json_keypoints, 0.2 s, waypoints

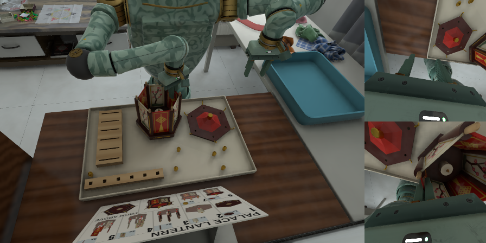R 407 -49 140, 0 1 -100, 49 -87 0, 2. L 438 255 249, 0 1 -100, -9 -100 -1, 52. Base. Camera 954 -164 721, -57 17 -80, 20 98 7
{"right": {"points": [406.9, -49.2, 260.3, 401.3, -38.9, 140.3, 412.3, -58.3, 140.2]}, "left": {"points": [437.5, 254.0, 369.2, 434.6, 219.0, 248.9, 441.0, 291.0, 249.5]}, "base": [0.0, 0.0, 0.000]}

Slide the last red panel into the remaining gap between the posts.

{"right": {"points": [407.3, -49.1, 255.8, 402.3, -39.7, 135.8, 412.3, -57.3, 135.7]}, "left": {"points": [437.5, 254.0, 369.2, 434.6, 219.0, 248.8, 441.0, 291.0, 249.5]}, "base": [0.0, 0.2, 0.000]}
